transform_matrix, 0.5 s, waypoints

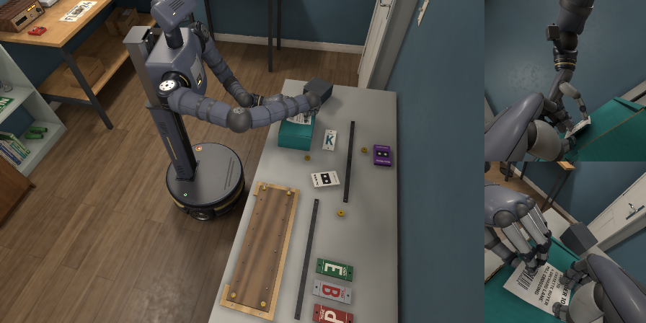R 632 -86 104, 0 0 -100, 12 99 0, 30, tips 15 24 124, 21 69 125, 4 69 125, -12 70 122, -28 72 109. L 551 -76 111, 78 -10 -61, -61 7 -79, 12, tips 16 -32 124, 21 -60 125, 4 -59 125, -12 -57 121, -28 -58 110. Base. Camera 556 -1127 1135, -15 59 -80, 99 14 -8
right matrix: -0.993 0.119 0.001 0.632 0.119 0.993 0.000 -0.086 -0.001 0.000 -1.000 0.104; gripper: 0.030; thumb: 0.015 0.024 0.124; index: 0.021 0.069 0.125; middle: 0.004 0.069 0.125; ring: -0.012 0.070 0.122; little: -0.028 0.072 0.109
left matrix: -0.122 -0.610 0.783 0.551 -0.993 0.074 -0.097 -0.076 0.001 -0.789 -0.614 0.111; gripper: 0.012; thumb: 0.016 -0.032 0.124; index: 0.021 -0.060 0.125; middle: 0.004 -0.059 0.125; ring: -0.012 -0.057 0.121; little: -0.028 -0.058 0.110
base: 0.000 0.000 0.000

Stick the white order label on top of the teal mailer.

right matrix: -0.993 0.118 0.001 0.616 0.118 0.993 0.000 -0.084 -0.001 0.000 -1.000 0.110; index: 0.021 0.069 0.126
left matrix: -0.122 -0.610 0.783 0.555 -0.993 0.074 -0.097 -0.076 0.001 -0.789 -0.614 0.115; gripper: 0.031; thumb: 0.015 -0.020 0.124; index: 0.021 -0.066 0.125; middle: 0.004 -0.066 0.125; ring: -0.012 -0.067 0.121; little: -0.028 -0.068 0.109
